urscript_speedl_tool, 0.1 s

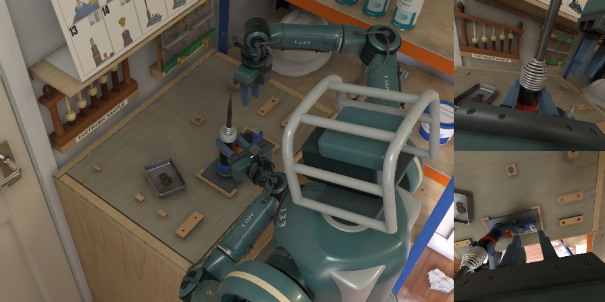R 103 1027 1070, 1 100 -1, 60 0 80, 36. L 40 1071 952, -60 9 79, 80 0 60, 35. Base. Camera 2101, 3 76 65, 100 -4 0

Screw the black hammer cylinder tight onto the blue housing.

speedl(in_tool([0.000, 0.000, 0.000, 0.00, 0.00, 0.00]), a=5) # right
rq_move(172) # right
speedl(in_tool([0.001, 0.015, -0.001, -1.61, -0.03, 0.16]), a=5) # left
rq_move(196) # left
set_base([0.000, 0.000, 0.00])
